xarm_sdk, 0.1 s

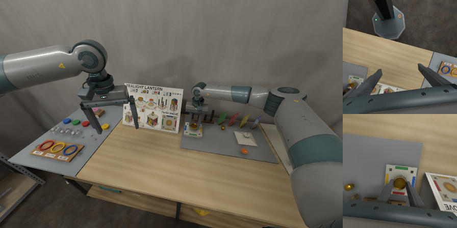R 675 -289 60, 0 0 -100, 42 91 0, 45. L 510 115 281, 0 0 -100, 0 100 0, 128. Base. Camera 141 -19 613, 77 -16 -62, -21 -98 0
right.set_servo_cartesian([674.5, -288.6, 59.6, -179.9, 0.0, 155.1])
right.set_gripper_position(296)
left.set_servo_cartesian([509.8, 115.4, 281.4, 179.9, -0.1, -179.9])
left.set_gripper_position(850)
base.move(0.0, 0.0, 0.0)

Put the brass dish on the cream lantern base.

right.set_servo_cartesian([674.2, -288.8, 57.3, -179.9, 0.1, 155.1])
right.set_gripper_position(231)
left.set_servo_cartesian([509.9, 115.5, 281.4, 179.9, -0.1, -179.9])
base.move(0.0, 0.1, 0.0)
